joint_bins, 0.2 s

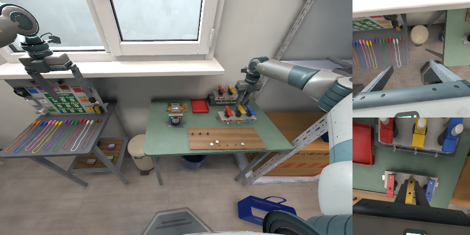R joints 93 52 -98 68 -86 85 -160, 694 -499 101, 0 0 -100, -8 -100 0, 23. L joints 109 53 -93 88 -79 103 -144, 626 394 293, 0 0 -100, 0 -100 0, 128. Torso joints 615. Base. Camera 137 -10 592, 70 -9 -71, -12 -99 0

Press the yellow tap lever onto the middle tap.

126 128 128 128 128 126 128 0 128 128 128 128 128 128 128 255 128 128 128 128
